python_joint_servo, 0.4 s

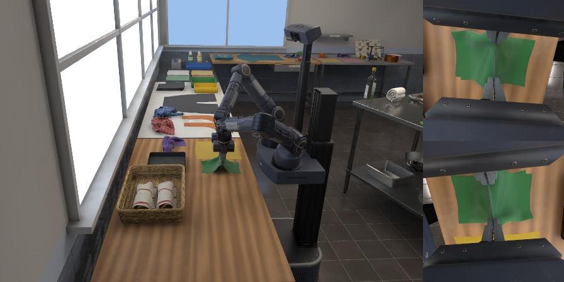R joints -20 43 15 104 -31 45 -33, 407 24 63, 1 12 -99, 100 -3 0, 2. L joints 33 48 62 114 -62 65 -30, 407 117 64, 0 -12 -99, -100 3 0, 2. Torso joints 491. Base. Camera 616 1813 905, -8 -92 -39, -100 8 2
right.servo_j([-0.353, 0.751, 0.255, 1.813, -0.539, 0.789, -0.570])
right.gripper.move(0.002)
left.servo_j([0.581, 0.845, 1.087, 1.987, -1.088, 1.142, -0.518])
left.gripper.move(0.002)
torso.move(0.491)
base.move(0.000, 0.000, 0.000)

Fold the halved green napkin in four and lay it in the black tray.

right.servo_j([-0.350, 0.692, 0.288, 1.780, -0.499, 0.883, -0.600])
left.servo_j([0.583, 0.790, 1.149, 1.952, -1.005, 1.205, -0.555])
left.gripper.move(0.004)
